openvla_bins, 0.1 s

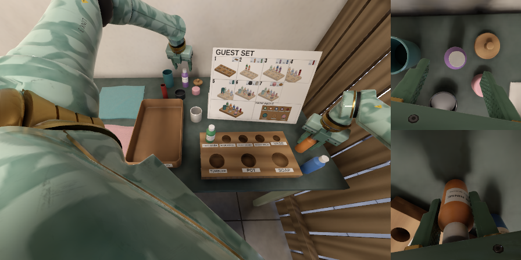R 438 53 550, 0 58 81, 74 55 -39, 34. L -62 -322 719, 9 27 96, 97 20 -14, 66. Base. Head 42 55. Camera 1350, 0 -58 -82

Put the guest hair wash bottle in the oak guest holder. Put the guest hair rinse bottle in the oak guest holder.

127 123 119 128 130 131 69 128 128 128 128 128 128 154 128 128 128 128 128
